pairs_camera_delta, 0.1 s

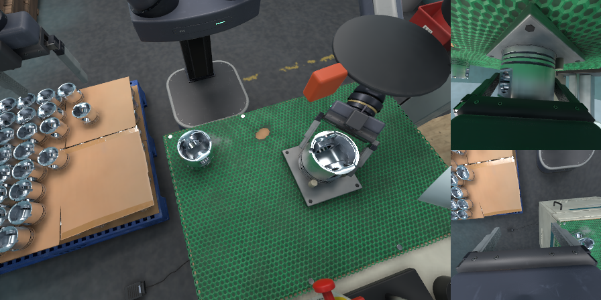R -355 -137 411, 2 39 92, 95 -28 10, 110. L 240 17 477, -49 85 19, 82 53 -24, 110. Camera 1279, -2 -39 -92

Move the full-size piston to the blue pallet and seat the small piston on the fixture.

R: position x=+0 y=+0 z=+0 | L: position x=+0 y=+1 z=+0 rotation rx=+0.0 ry=+0.0 rz=-0.1 grip=-40
